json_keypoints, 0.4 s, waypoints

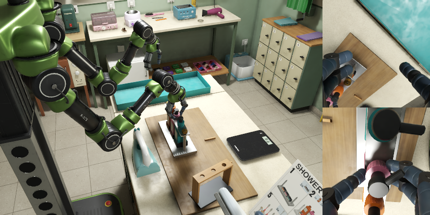R 586 -23 171, 0 0 -100, -98 -18 0, 26, tips 0 -21 145, 12 22 147, -12 22 147. L 556 278 303, 0 0 -100, 79 62 0, 69, tips 0 44 146, 12 -43 147, -12 -43 147. Base. Camera 236 -1040 1006, 21 78 -59, 96 -28 -3
{"right": {"points": [585.6, -22.9, 291.4, 608.3, -19.2, 171.4, 563.3, -27.6, 171.4], "thumb": [0.0, -20.9, 145.5], "index": [11.5, 22.3, 146.8], "middle": [-11.5, 21.7, 146.8]}, "left": {"points": [555.4, 278.4, 422.9, 591.0, 305.8, 303.0, 520.7, 250.4, 302.8], "thumb": [0.0, 43.8, 145.8], "index": [11.5, -42.9, 146.8], "middle": [-11.5, -42.7, 146.7]}, "base": [0.0, 0.0, 0.000]}

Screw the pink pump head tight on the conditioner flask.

{"right": {"points": [585.6, -23.3, 290.5, 600.9, -21.4, 170.5, 570.5, -26.3, 170.5], "thumb": [0.0, -8.3, 140.7], "index": [11.5, 10.8, 142.9], "middle": [-11.5, 8.5, 142.7]}, "left": {"points": [555.2, 278.3, 423.1, 590.9, 305.9, 303.1, 520.2, 250.1, 303.0], "thumb": [0.0, 44.0, 145.8], "index": [11.5, -43.2, 146.8], "middle": [-11.5, -42.5, 146.3]}, "base": [0.0, -0.1, 0.000]}
